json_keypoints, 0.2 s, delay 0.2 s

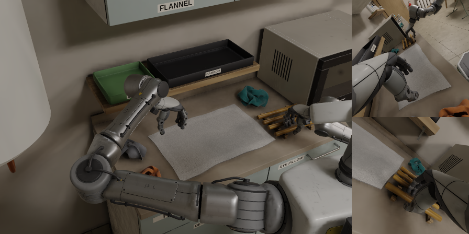R 625 -217 35, 15 3 -99, 97 20 15, 30, tips 15 28 134, 25 73 136, 7 74 135, -11 74 131. L 562 312 183, 0 0 -100, -32 95 0, 60, tips 12 -13 134, 25 -89 135, 6 -89 135, -11 -89 131. Base. Camera -419 521 996, 78 -18 -61, -23 -97 -1
{"right": {"points": [606.9, -220.6, 153.3, 601.2, -222.2, 30.9, 649.1, -212.1, 38.6], "thumb": [14.8, 27.9, 134.3], "index": [25.3, 73.2, 135.7], "middle": [6.8, 74.0, 135.5], "ring": [-11.1, 74.3, 131.2]}, "left": {"points": [562.1, 312.4, 303.4, 549.1, 349.7, 183.3, 574.8, 274.4, 183.5], "thumb": [12.5, -13.2, 133.9], "index": [24.8, -89.0, 135.5], "middle": [6.3, -88.9, 135.4], "ring": [-11.0, -89.4, 131.1]}, "base": [0.0, 0.0, 0.000]}

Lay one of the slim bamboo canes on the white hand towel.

{"right": {"points": [600.3, -222.1, 147.4, 600.6, -221.8, 24.9, 647.8, -211.9, 34.9], "thumb": [14.7, 28.0, 134.3], "middle": [6.8, 73.0, 135.5]}, "left": {"points": [562.0, 312.4, 303.2, 549.0, 349.8, 183.1, 574.8, 274.2, 183.3], "thumb": [12.3, -13.4, 133.8], "index": [24.8, -89.1, 135.5], "middle": [6.3, -88.7, 135.3], "ring": [-11.1, -89.2, 131.1]}}
